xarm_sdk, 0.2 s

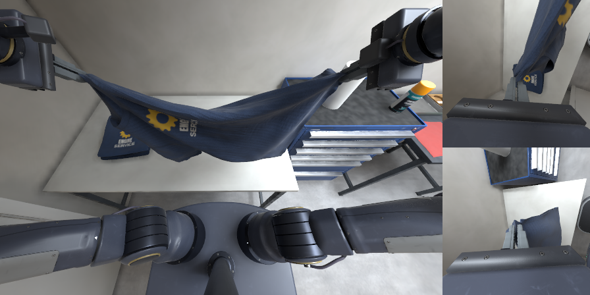R 374 -299 1386, 62 0 -78, -78 0 -62, 5. L 374 339 1384, 62 0 -79, -79 0 -62, 3. Base. Head 0 57. Camera 41 0 1587, 54 0 -84, 0 -100 0
right.set_servo_cartesian([374.2, -298.8, 1385.7, -141.5, 0.0, -90.0])
right.set_gripper_position(38)
left.set_servo_cartesian([373.7, 338.8, 1384.2, -141.8, -0.2, -90.2])
left.set_gripper_position(23)
base.move(0.0, 0.0, 0.0)
head.move(0.0, 57.3)

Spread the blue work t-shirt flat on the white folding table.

right.set_servo_cartesian([372.7, -297.9, 1385.3, -141.9, -0.1, -90.0])
right.set_gripper_position(0)
left.set_servo_cartesian([372.3, 342.1, 1383.7, -141.9, -0.2, -90.1])
left.set_gripper_position(39)
base.move(0.1, 0.2, 0.0)
